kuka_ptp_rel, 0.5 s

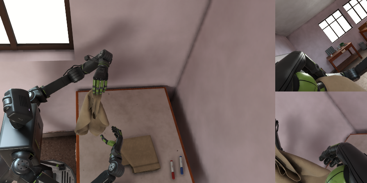R joints 67 34 -29 82 121 -75 39, 494 -88 477, -55 82 -17, 83 56 0, 63, tips 15 8 124, 21 86 126, 4 86 125, -12 86 122, -27 87 109. L joints 102 27 -42 59 141 -92 -38, 436 88 626, -17 -63 -76, 19 74 -65, 0, tips 17 -37 126, 22 -53 127, 4 -51 126, -12 -47 122, -28 -49 109. Torso joints 461. Base. Camera 399 -751 1673, 20 61 -77, 98 -16 13

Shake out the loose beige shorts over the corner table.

R: PTP_REL {A1 -1.60, A2 0.93, A3 -3.90, A4 14.75, A5 -6.21, A6 12.17, A7 11.46}
R: GRIP(58.1)
R: SET_thumb({thumb_x 0.1, thumb_y 0.3, thumb_z 0.1})
R: SET_index({index_x -0.1, index_y -1.7, index_z 0.0})
R: SET_middle({middle_x 0.0, middle_y -0.9, middle_z 0.0})
L: PTP_REL {A1 -0.20, A2 0.07, A3 0.00, A4 0.17, A5 -0.01, A6 0.07, A7 -0.07}
L: GRIP(0.0)
SET_torso({t1 1.2})
